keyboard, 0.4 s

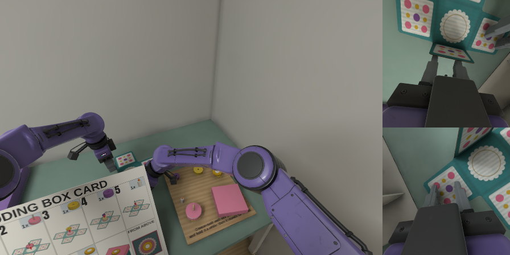R -216 621 416, -61 79 -5, -9 0 100, 34. L -330 556 479, 6 100 4, 56 0 -83, 34. Base. Camera 641, 0 60 80, 100 0 0

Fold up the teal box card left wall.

L> d26 f35 w18 i3 l4
